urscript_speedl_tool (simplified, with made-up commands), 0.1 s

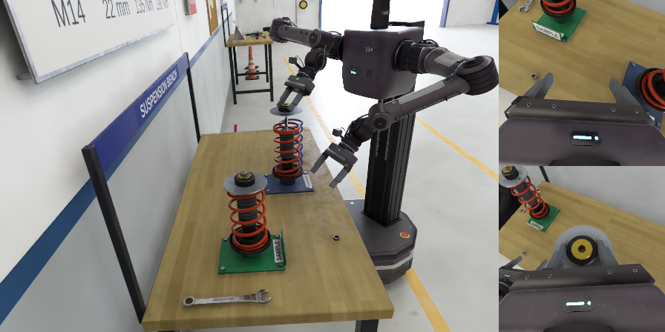R 109 388 1229, -61 69 -39, -54 0 84, 58. L 217 590 1023, -67 69 -27, -37 0 93, 110. Base. Camera 730, -3 46 89, 100 7 0

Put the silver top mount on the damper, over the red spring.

right: speedl(in_tool([0.000, 0.000, 0.000, 0.00, 0.00, 0.00]), a=5)
right: rq_move(152)
left: speedl(in_tool([0.000, 0.000, 0.000, 0.00, 0.00, 0.00]), a=5)
left: rq_move(0)
set_base([0.000, 0.000, 0.00])
